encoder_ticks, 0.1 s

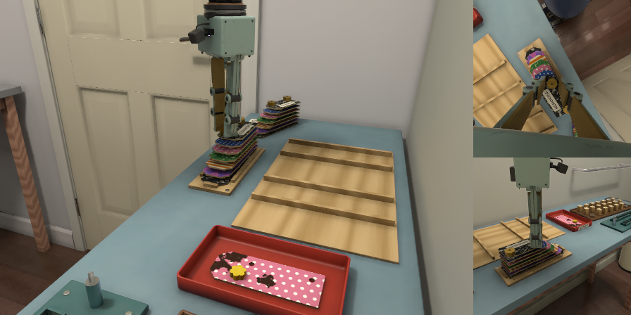R joints -49 32 109 0 39 -2, 498 539 1026, 0 0 -100, -78 63 0, 38. Torso joints 145. Camera 808 -215 1302, -32 86 -41, 94 35 1
1490,2412,3287,2046,2495,2028,38,145

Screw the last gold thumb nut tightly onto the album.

1490,2411,3288,2046,2494,1789,38,145
